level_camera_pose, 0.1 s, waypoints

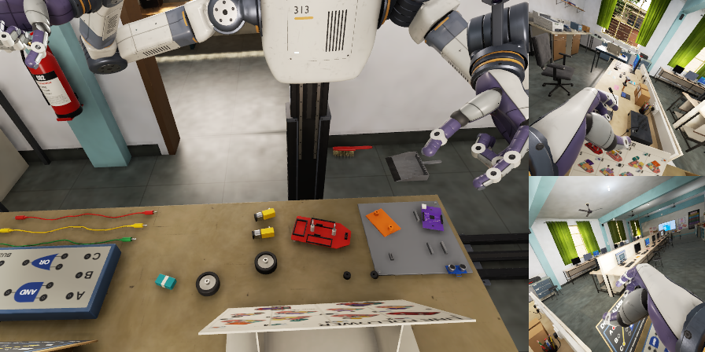R -378 166 440, -2 47 -88, -92 -36 -17, 39, tips 15 10 126, 15 83 126, 6 44 73, -10 40 65, -21 39 59. L 224 284 300, -75 51 -42, -47 4 88, 38, tips 15 -10 126, 15 -83 126, 6 -44 73, -10 -40 65, -22 -39 58. Base. Camera 771, -5 70 72, 100 7 0
R406541360498547412408464483039t500500500i500500500m500500500r500500500l500500500 L556571325425551458453504588038t500500500i500500500m500500500r500500500l500500500 B500500500

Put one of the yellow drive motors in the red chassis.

R410550355499554416416454472053t500491499i500510499m500500501r500500501l500500501 L560582325433559455457517588053t500509499i500490499m500500501r500500501l501501501 B500501500
